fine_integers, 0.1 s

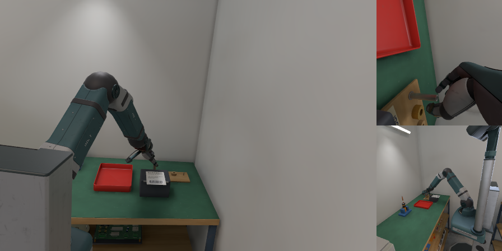R 714 -190 72, 31 -55 -77, 92 38 10, 16, tips 15 25 124, 15 68 125, 7 44 74. Base. Camera -516 -307 594, 97 -1 -26, 2 -99 13
71432,-19040,7163,14245,20523,-3920,1569,1518,2532,12448,1518,6842,12540,660,4361,7359,0,0,0

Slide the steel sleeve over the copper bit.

71438,-19037,6153,14233,20534,-3920,1577,1519,2544,12448,1498,6853,12505,655,4411,7321,9,0,1
